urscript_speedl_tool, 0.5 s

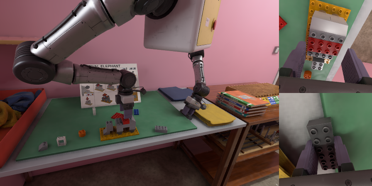R 329 460 796, -41 90 -13, -86 -43 -27, 31. L -54 358 610, 0 100 0, 36 0 -93, 64. Base. Camera 486, 2 38 92, 100 -4 0

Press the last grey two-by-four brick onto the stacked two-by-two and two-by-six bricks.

speedl(in_tool([0.000, 0.000, 0.000, 0.00, 0.00, 0.00]), a=5) # right
rq_move(255) # right
speedl(in_tool([0.153, 0.055, 0.008, 0.00, 0.00, -0.97]), a=5) # left
rq_move(57) # left
set_base([0.000, 0.000, 0.000])
